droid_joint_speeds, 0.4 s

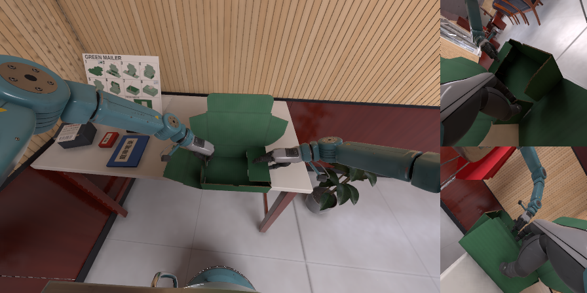R joints 78 44 -107 71 -7 48 54, 508 -149 844, 17 49 -86, -8 87 48, 38, tips 16 16 124, 12 93 124, 6 44 71. L joints 105 20 -140 81 -11 17 82, 533 81 836, 21 0 -98, 0 100 0, 0, tips 16 -41 123, 17 -52 125, 6 -45 63. Torso joints 305. Base. Head 3 49. Camera 146 4 1358, 66 3 -75, 5 -100 0

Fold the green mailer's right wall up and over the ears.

[0.00, 0.00, 0.00, 0.00, 0.00, 0.00, 0.00, 0.78, 0.000, 0.000, 0.000, 0.000, 0.000, 0.000, 0.000, 0.000, 0.000, 0.00, 0.00, 0.00, 0.00, 0.00, 0.00, 0.00, 1.00, 0.000, 0.000, 0.000, 0.000, 0.000, 0.000, 0.000, 0.000, 0.000, 0.001, 0.000, 0.001, 0.002, 0.00, 0.00]
